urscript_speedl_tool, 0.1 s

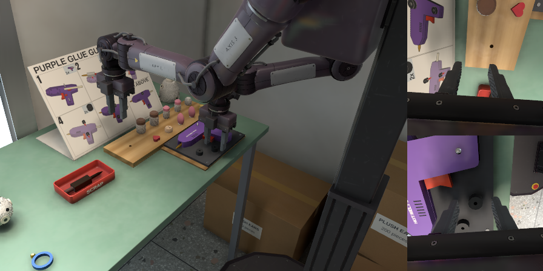R 80 664 970, 1 100 0, 82 -1 -57, 49. L -228 573 979, 0 100 0, 82 0 -57, 40. Base. Camera 705, 3 55 84, 100 -6 0

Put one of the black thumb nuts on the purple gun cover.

speedl(in_tool([0.005, 0.005, 0.045, 0.00, 0.00, 0.00]), a=5) # right
rq_move(163) # right
speedl(in_tool([0.000, 0.000, 0.000, 0.00, 0.00, 0.00]), a=5) # left
rq_move(162) # left
set_base([0.000, 0.000, 0.00])
